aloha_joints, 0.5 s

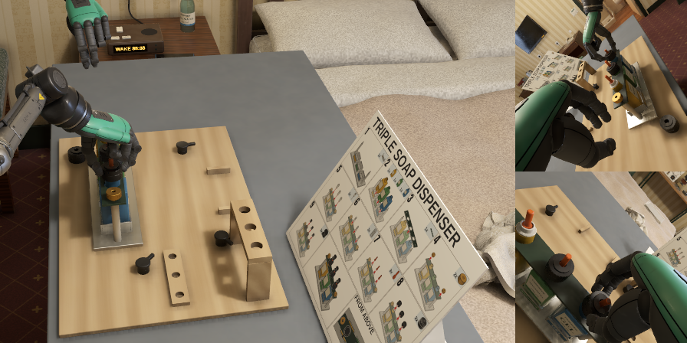R joints 126 46 -100 121 75 -66 63, 496 -47 149, 2 4 -100, 94 33 3, 26, tips 14 25 124, 24 64 125, 6 67 125, -10 43 56, -22 42 51. L joints 122 83 -95 101 140 -74 -64, 472 281 202, 13 -27 -96, -16 94 -28, 20, tips 15 -29 125, 24 -64 125, 6 -64 126, -10 -40 66, -21 -39 59. Torso joints 171. Base. Camera 482 -1174 902, 20 80 -56, 98 -22 4
[2.129, 1.452, -1.653, 1.766, 2.444, -1.284, -1.112, 0.21, 0.015, -0.029, 0.125, 0.024, -0.064, 0.125, 0.006, -0.064, 0.126, -0.010, -0.040, 0.066, -0.021, -0.039, 0.059, 2.198, 0.797, -1.741, 2.117, 1.302, -1.151, 1.101, 0.27, 0.014, 0.025, 0.124, 0.024, 0.064, 0.125, 0.006, 0.067, 0.125, -0.010, 0.043, 0.056, -0.022, 0.042, 0.051, 0.171, 0.000, 0.000, 0.000]

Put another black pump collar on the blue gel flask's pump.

[2.129, 1.450, -1.654, 1.764, 2.445, -1.283, -1.113, 0.21, 0.015, -0.029, 0.125, 0.024, -0.064, 0.125, 0.006, -0.064, 0.126, -0.010, -0.040, 0.066, -0.022, -0.039, 0.059, 2.245, 0.413, -1.783, 1.905, 1.369, -1.754, 2.097, 0.12, 0.017, 0.040, 0.121, 0.023, 0.058, 0.123, 0.006, 0.058, 0.122, -0.010, 0.043, 0.056, -0.021, 0.041, 0.051, 0.171, 0.000, 0.000, 0.000]
